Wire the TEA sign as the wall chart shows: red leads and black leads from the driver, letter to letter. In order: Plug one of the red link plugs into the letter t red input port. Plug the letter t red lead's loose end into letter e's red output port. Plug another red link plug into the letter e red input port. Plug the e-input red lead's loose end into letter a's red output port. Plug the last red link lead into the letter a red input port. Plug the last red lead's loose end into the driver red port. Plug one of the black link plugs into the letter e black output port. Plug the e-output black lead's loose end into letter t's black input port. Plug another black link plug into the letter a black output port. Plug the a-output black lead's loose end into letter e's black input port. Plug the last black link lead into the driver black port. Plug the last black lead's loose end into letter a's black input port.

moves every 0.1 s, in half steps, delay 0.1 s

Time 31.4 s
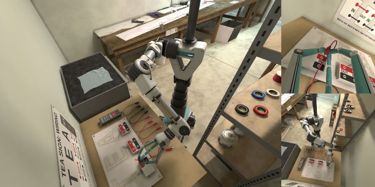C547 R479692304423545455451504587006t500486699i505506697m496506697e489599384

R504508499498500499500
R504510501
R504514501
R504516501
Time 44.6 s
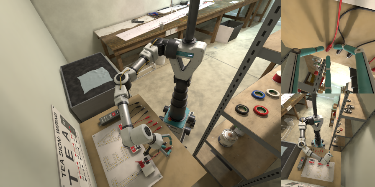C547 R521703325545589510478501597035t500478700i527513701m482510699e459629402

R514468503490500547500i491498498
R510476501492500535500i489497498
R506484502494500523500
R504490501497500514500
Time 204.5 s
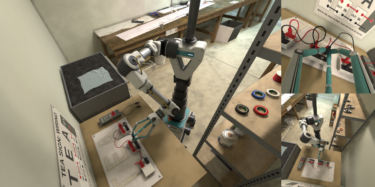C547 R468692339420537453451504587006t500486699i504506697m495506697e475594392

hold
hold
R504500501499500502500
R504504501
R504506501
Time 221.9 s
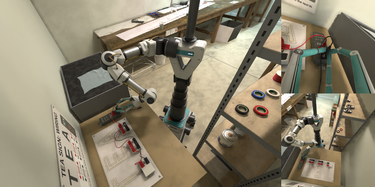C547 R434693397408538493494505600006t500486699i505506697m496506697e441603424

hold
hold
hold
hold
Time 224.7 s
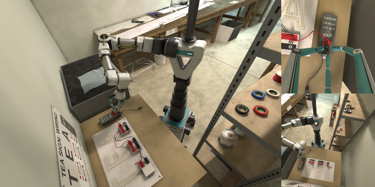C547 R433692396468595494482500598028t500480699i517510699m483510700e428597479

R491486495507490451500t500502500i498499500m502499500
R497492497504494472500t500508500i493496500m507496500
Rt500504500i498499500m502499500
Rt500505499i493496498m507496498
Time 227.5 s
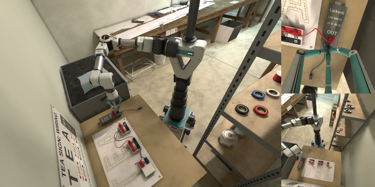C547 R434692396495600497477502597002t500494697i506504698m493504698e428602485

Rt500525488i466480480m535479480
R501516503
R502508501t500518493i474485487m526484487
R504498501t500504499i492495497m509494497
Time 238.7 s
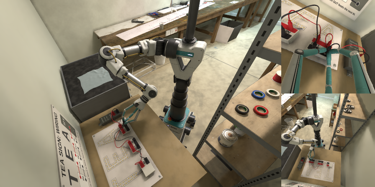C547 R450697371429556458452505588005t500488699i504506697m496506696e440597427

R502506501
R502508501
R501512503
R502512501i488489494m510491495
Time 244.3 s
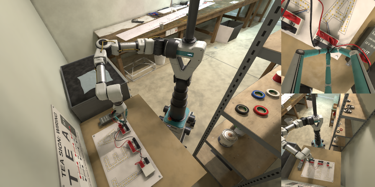C547 R449694369497600496449502586005t500490698i508505698m493504698e430597454

R504486501i512506501m491505501
R504482501i511506501m495503500
R504476501499500502500i508504501
R506464502499502504500t500498500i506503501m499501500e502484507
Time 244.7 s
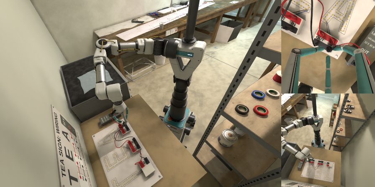C547 R450693369497600496449502586032t500478700i520512699m481511700e430596455

R509452503498502506500t500497500i505502500m497502500e504476508
R516446508495506513500t500496500i505502500e504468512
R525448513492508523500m497501500e507462509
R538454520488510534500t500496500i500500499m497502500e512452502
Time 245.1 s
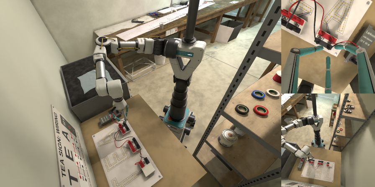C547 R450686370493600495451501587041t500475700i527515700m479512699e430592456

R547462523485514541500i498499500m497502500
R550466526483516547500t500496500i499500500m496503500
R552472527483516549500
R550472526481516548500t500495500i503502500m496502500
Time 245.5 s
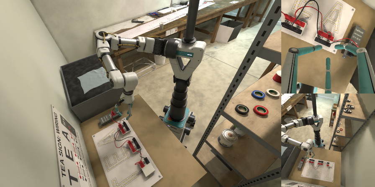C547 R455679373470595488458498591046t500471700i527515700m475515700e433583454

R551474524481516548500t500498500i501501500m498501500
R551474524480516550500t500495500i504503500m496502500
R551474524481516548500i503502500
R548478521484516545500
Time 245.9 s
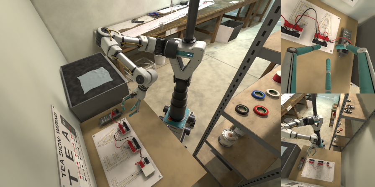C547 R462673377443580482467498594054t500466700i529517700m471517700e442574438

R540480519486514540500
R531486515489510532500
R519490511490508522500
R511492506
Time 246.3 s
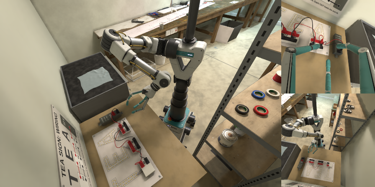C547 R468669380424562481475499597059t500464700i531518700m469518700e456571418

R505496504
hold
hold
hold
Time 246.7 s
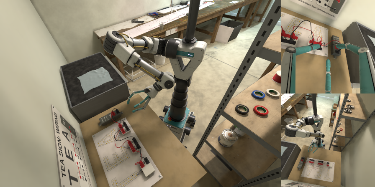C547 R468668380420557481477500597059t500464700i531518700m469518700e459572414

hold
hold
hold
hold
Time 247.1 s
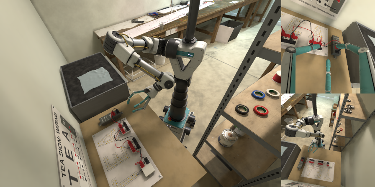C547 R468668381420557481477500597059t500464700i531518700m469518700e459572414

hold
hold
hold
hold
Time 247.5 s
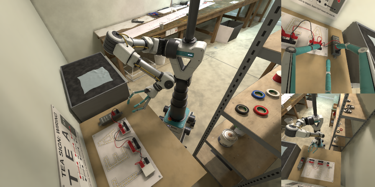C547 R468668381420557481477500597059t500464700i531518700m469518700e459572414

done
